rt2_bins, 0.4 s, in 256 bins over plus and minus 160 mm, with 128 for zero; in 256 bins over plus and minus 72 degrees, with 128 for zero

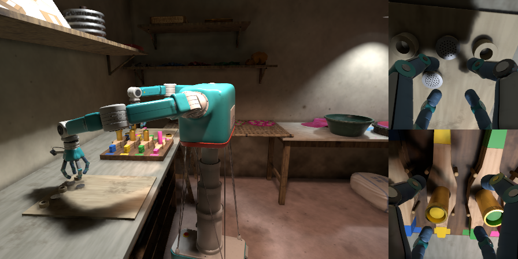R 496 -52 166, 0 0 -100, -86 51 0, 87, tips 0 -50 123, 51 0 123, 0 50 123, -50 0 123. L 520 456 59, -2 -1 -100, 87 -49 -1, 48, tips 0 31 123, 31 0 123, 0 -31 123, -31 0 123. Base. Camera -246 1202 499, 26 -93 -25, -96 -27 -1

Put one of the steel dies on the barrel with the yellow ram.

0 92 63 146 128 127 142 79 128 128 128 128 128 128 128 128 128 128 128 128 141 137 115 128 128 124 158 128 128 128 128 128 128 128 128 128 128 128 128 128 128 128
